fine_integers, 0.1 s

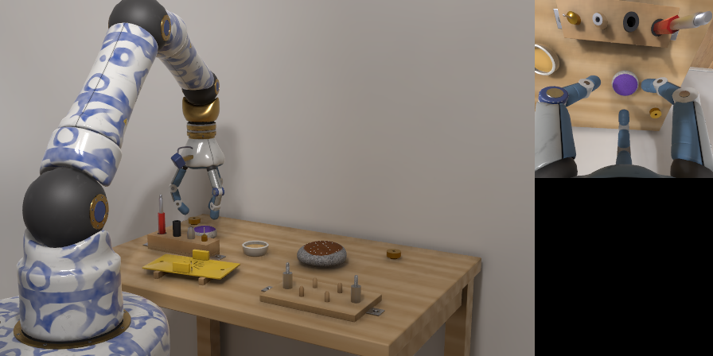R 577 153 67, 0 0 -100, 42 91 0, 63, tips 0 -45 146, 31 18 145, -31 18 145. Base. Camera -644 -755 454, 83 51 -21, 52 -85 -1
57744,15320,6703,-6778,-30636,-22,6279,0,-4535,14645,3142,1838,14527,-3149,1833,14527,0,0,0

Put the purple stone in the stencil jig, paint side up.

57763,15333,4874,-6794,-30687,-72,6736,0,-4735,14645,4042,2338,14627,-4049,2333,14627,-6,8,3
